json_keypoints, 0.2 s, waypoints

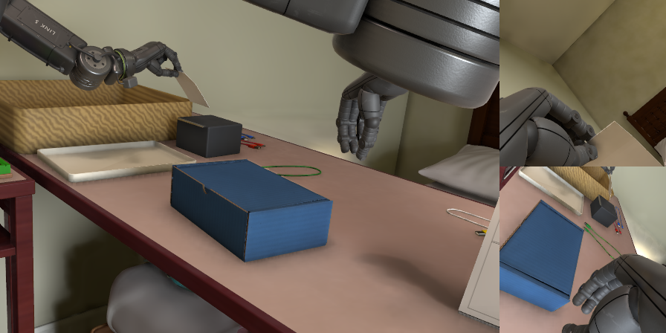R 527 -181 976, 0 0 -100, 32 95 0, 20, tips 13 23 105, 17 56 105, 3 56 106, -10 56 102, -23 58 92. L 608 421 993, 86 10 -50, -50 -6 -87, 0, tips 13 -36 103, 21 -42 105, 6 -43 104, -8 -35 47, -18 -35 42. Base. Camera -1 -614 1124, 61 74 -27, 79 -61 10
{"right": {"points": [527.2, -180.9, 1095.8, 520.3, -199.5, 975.7, 533.4, -161.6, 975.8], "thumb": [12.8, 22.9, 104.5], "index": [17.3, 55.6, 105.4], "middle": [3.3, 55.5, 105.7], "ring": [-10.2, 56.5, 102.3], "little": [-23.4, 57.7, 92.2]}, "left": {"points": [505.0, 408.4, 1052.9, 603.2, 420.0, 984.1, 613.1, 421.2, 1001.4], "thumb": [13.2, -35.8, 103.3], "index": [20.8, -42.5, 105.3], "middle": [5.7, -43.4, 104.4], "ring": [-8.1, -35.2, 47.2], "little": [-18.5, -35.4, 42.4]}, "base": [0.0, 0.0, 0.000]}

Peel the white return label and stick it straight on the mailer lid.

{"right": {"points": [527.3, -180.9, 1095.7, 520.5, -199.5, 975.7, 533.5, -161.6, 975.7], "thumb": [12.2, 22.6, 105.1], "index": [17.3, 55.8, 105.4], "middle": [3.3, 55.4, 105.8], "ring": [-10.3, 56.9, 102.4], "little": [-23.4, 57.5, 92.2]}, "left": {"points": [504.8, 408.4, 1052.7, 603.0, 420.1, 984.0, 613.0, 421.3, 1001.4], "thumb": [17.2, -60.3, 90.3], "index": [16.0, -27.7, 97.7], "middle": [3.9, -31.3, 96.4], "ring": [-8.2, -35.3, 47.2], "little": [-18.3, -35.5, 42.3]}}
